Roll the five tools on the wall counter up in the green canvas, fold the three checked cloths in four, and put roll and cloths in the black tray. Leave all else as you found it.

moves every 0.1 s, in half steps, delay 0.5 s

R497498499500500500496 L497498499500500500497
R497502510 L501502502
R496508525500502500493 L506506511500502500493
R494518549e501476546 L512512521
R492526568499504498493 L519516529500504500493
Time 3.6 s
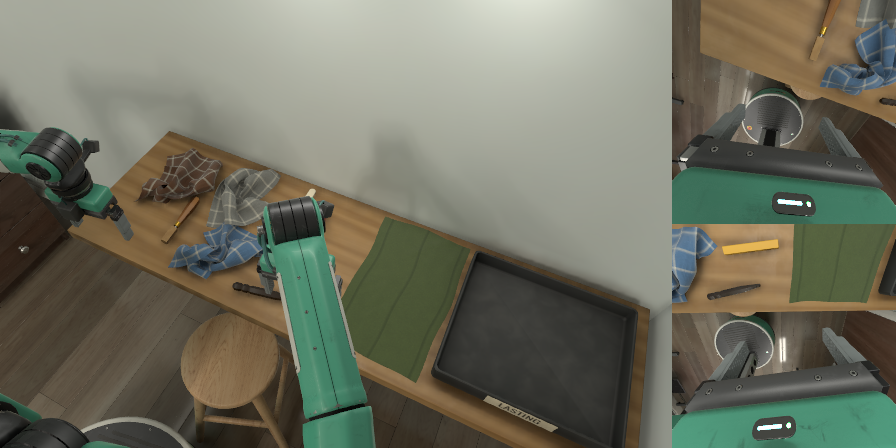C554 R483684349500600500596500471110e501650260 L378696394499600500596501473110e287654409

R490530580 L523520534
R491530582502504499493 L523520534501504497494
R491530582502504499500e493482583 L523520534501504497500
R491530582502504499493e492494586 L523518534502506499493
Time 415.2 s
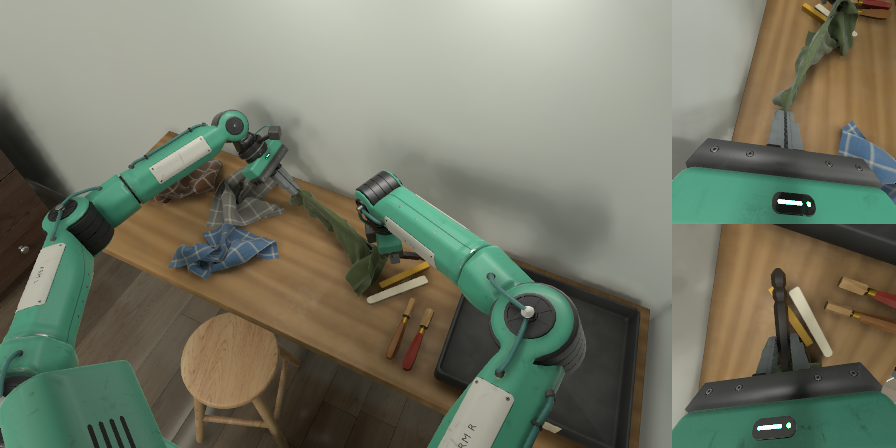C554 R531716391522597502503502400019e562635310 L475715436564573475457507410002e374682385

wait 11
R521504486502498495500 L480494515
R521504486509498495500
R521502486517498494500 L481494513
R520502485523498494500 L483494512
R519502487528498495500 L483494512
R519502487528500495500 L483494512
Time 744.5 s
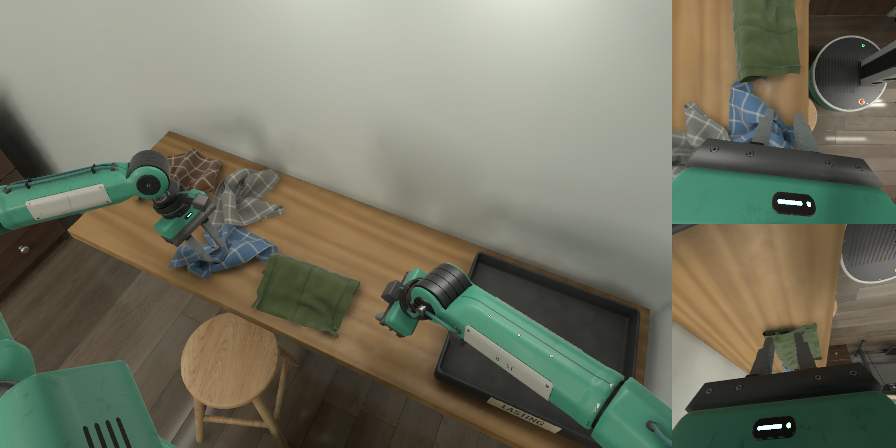C554 R522707354469590530449511415030e596635266 L435706387538591482443508418030e327659363

R497500499486530509500 L502500499499498498500
R498500501487530511500 L501500497499498498500
R498500501487530511500 L501500497499498498500
R499500498487530511500 L504500499
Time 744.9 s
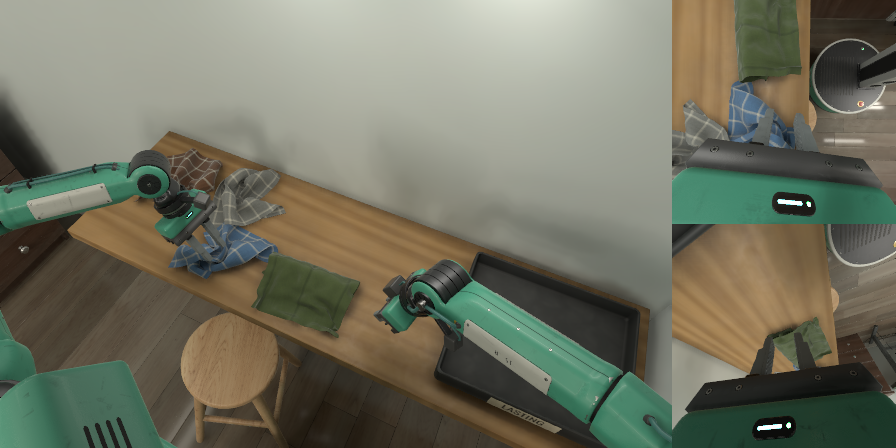C554 R522707354468591528433500426030e595634267 L436707387539590481444507418030e327659364

R499500498487530511500 L504500499497498499500
R498498501487530511500 L504502499
R498498501487528511500
R497500499487528511500e493494511 L501502497499500498500
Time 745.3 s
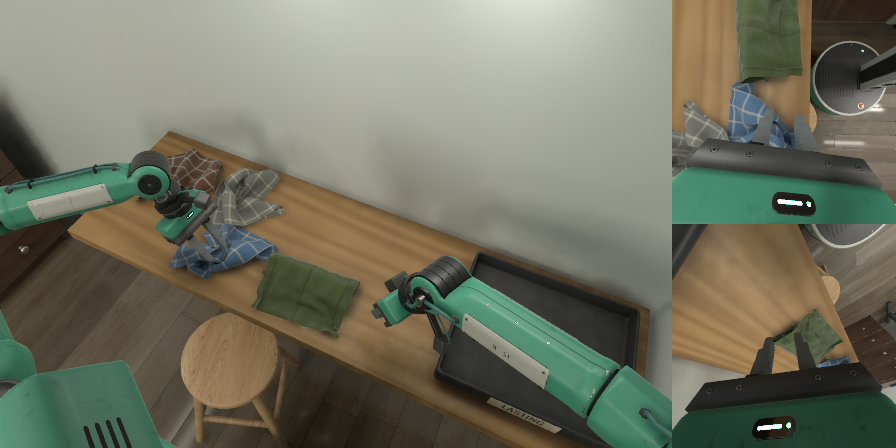C554 R521707355467591526419487442030e594633268 L436707387540590481445507417030e327659364

R497500499484530510500 L503502497499498498500
R497500499486530509500 L504502499499498498500
R498500501487530511500
R498500501487530511500 L504500499497498499500
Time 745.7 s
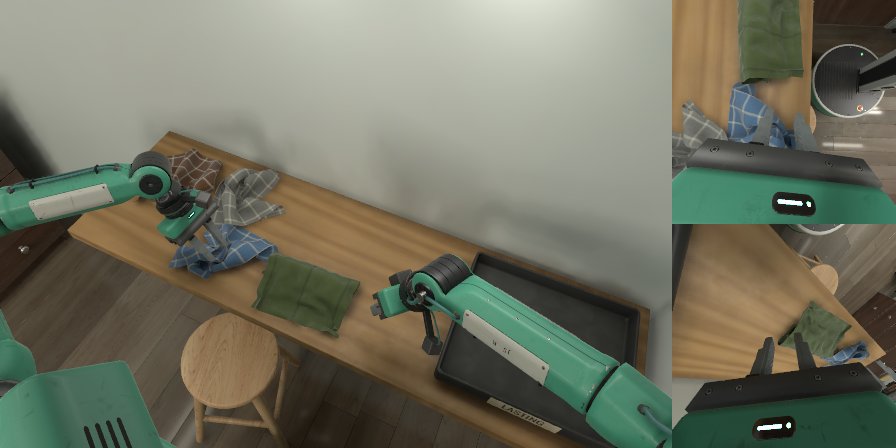C554 R521707355465591524410474466030e593632269 L437708388541589480446506416030e328660364

R498500501487530511500 L504500499
R497500499487528511500 L504502499
R497500499487528511500 L502502499499500498500
R497500499487530511500 L502502499499498498500
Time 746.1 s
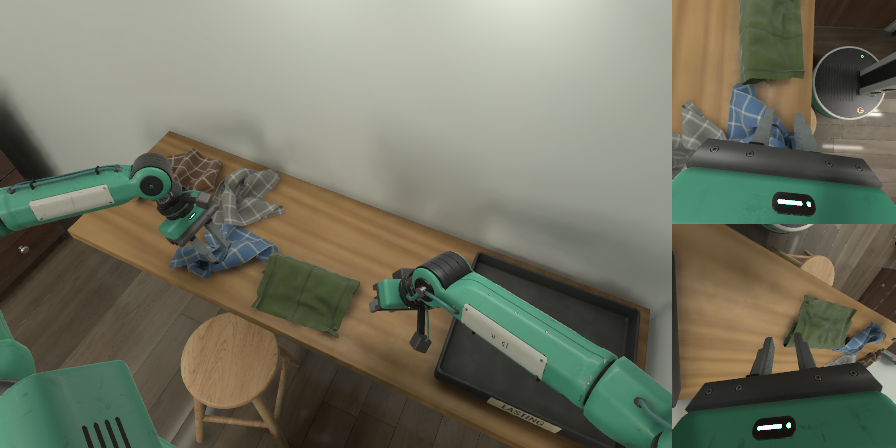C554 R520707355464591522407465489030e593631270 L437708388542588480447506416030e328660364

R496500499487530511500e494492506 L502502499499498498497
R496500501487530511500 L503502497499498498500
R496498501487530511500 L503502497
R498498501486528509500 L504502499497498499500
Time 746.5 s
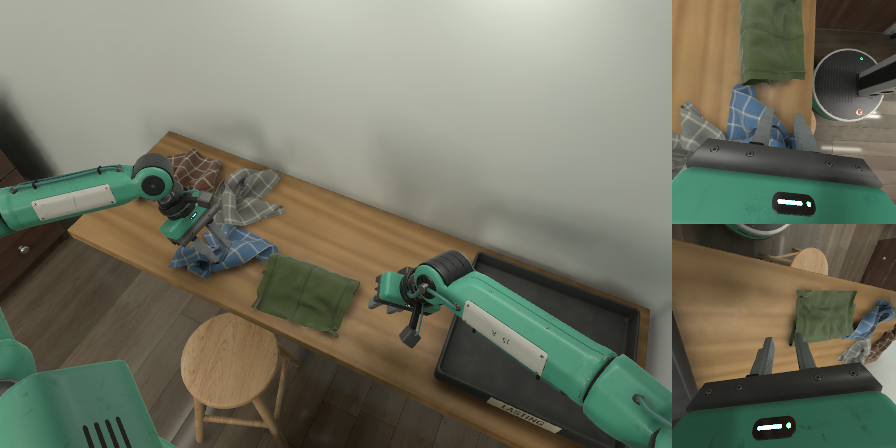C554 R520708356461590521409459510030e592631271 L438709388543588479447506415030e328660364

R497500499484528510500
R497500499485530512500 L502500499497498497500
R497500499485530512500 L502502499
R497500499487528511500 L504502499497498499500
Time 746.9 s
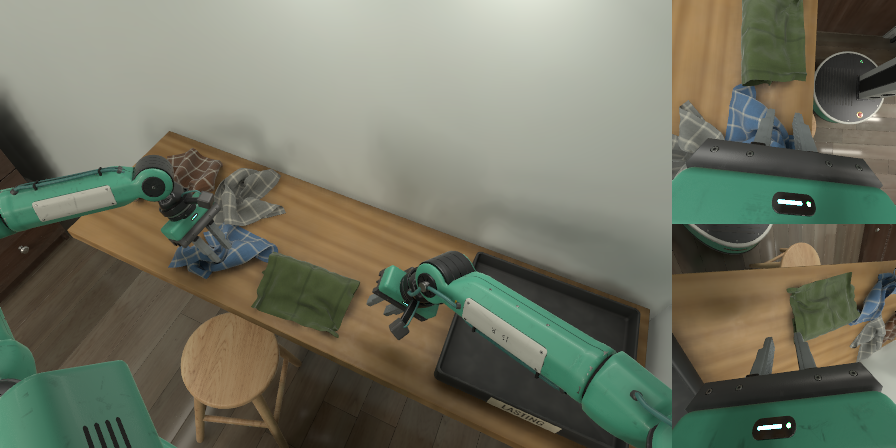C554 R519708356459589521418454534030e591629271 L438710388545587479449506414027e328661364

R497502499487528511500 L503500497497498499500
R498502501487530511500 L503500497497498499500
R498502501487530511500 L501502497497498499500
R497502499484528510500 L502502499497496497500
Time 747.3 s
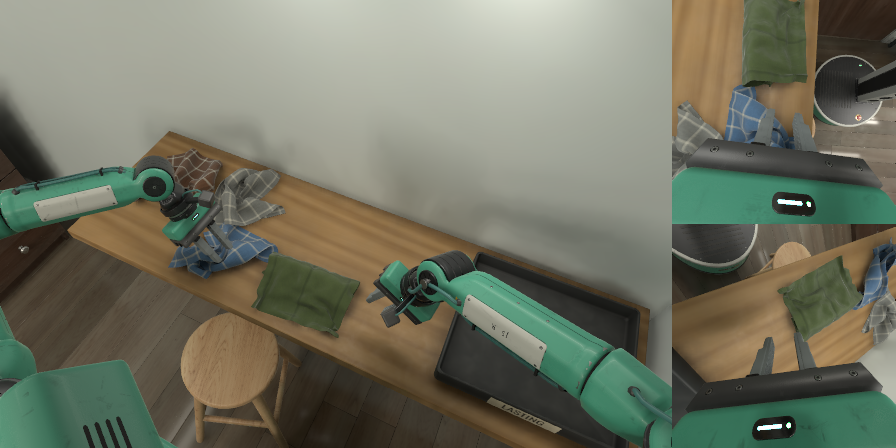C554 R519708357456588520433453558030e591628272 L439711389546586478450505414027e328661364

R497504499484528510500e493492509 L504502499
R496502499485530512500 L504502499499498498500
R496502499487530511500 L504504499497498499500
R498504501487528511500 L504504499497498499500
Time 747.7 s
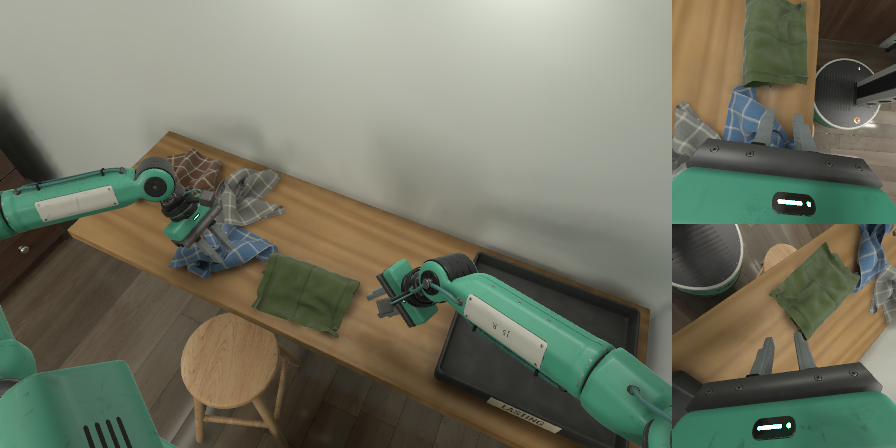C554 R518709357453586521451455575030e590627272 L440711388547585477451503413027e328662364

R496506501487528511500 L504504499497498499500
R498508501485530512500 L504504499497498499500
R496506501485530512500 L504504499497498497500
R496506501484528510500 L504504499
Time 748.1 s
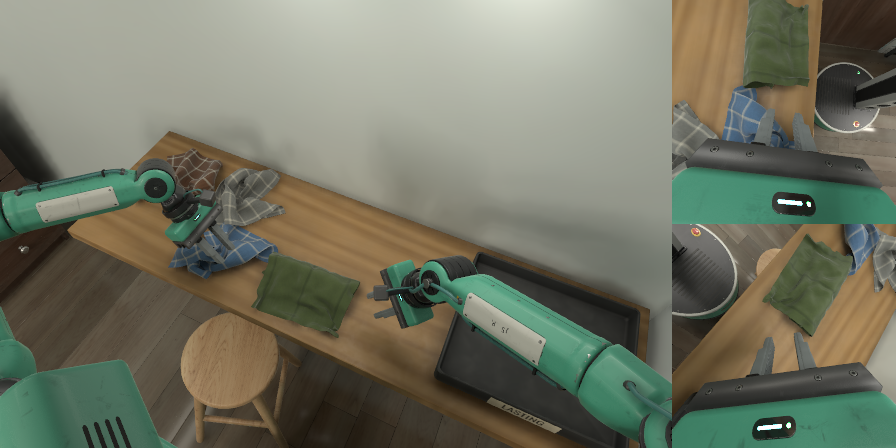C554 R517710358451585521472462588030e589626273 L440712389549584476453502412027e328662364

R496506501486528509500 L504506499499496498500
R494508502487528511500e498504507 L506508498497496499500
R494510502487528511500e505518507 L506510498497496497500
R493516505484528514500 L508512499497496497500
